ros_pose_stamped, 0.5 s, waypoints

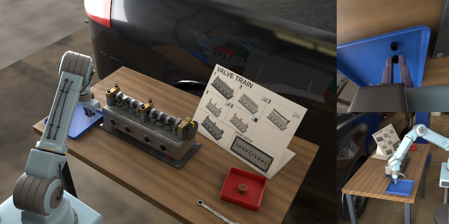R 540 324 27, 1 -1 -100, 0 -100 1, 12. Base. Camera -224 -666 1030, 63 44 -64, 57 -82 0
pose: {position: {x: 0.5404, y: 0.3240, z: 0.0270}, orientation: {x: 1.000, y: 0.000, z: 0.003, w: 0.003}}
gripper: {position: 0.0119}
base: {forward: 0.0000, left: 0.0000, turn_left: 0.000}

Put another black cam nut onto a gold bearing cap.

pose: {position: {x: 0.5408, y: 0.3096, z: 0.1670}, orientation: {x: 0.990, y: 0.144, z: 0.001, w: 0.005}}
gripper: {position: 0.0001}
base: {forward: 0.0000, left: -0.0001, turn_left: 0.000}
